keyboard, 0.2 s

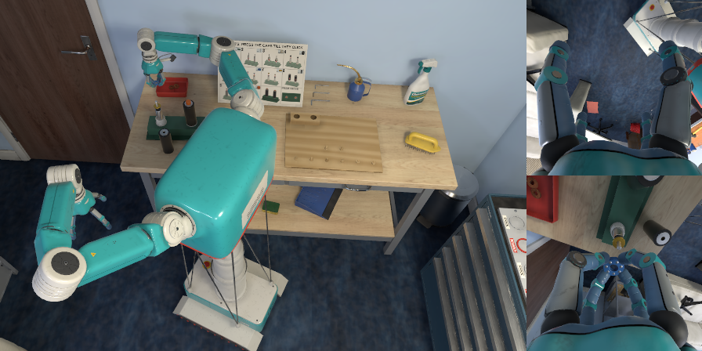R -414 1267 1332, 0 100 -1, -42 -1 -91, 20, tips 0 -17 122, 16 0 122, 0 16 122, -17 0 122. L -501 1160 629, -1 100 0, 42 1 91, 126, tips 0 73 123, 73 0 123, 0 -73 123, -73 0 123. Base. Camera 1552, 2 83 56, 100 -3 0

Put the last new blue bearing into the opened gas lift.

R> d1 x15 L> w1 B 2 -1 1.5
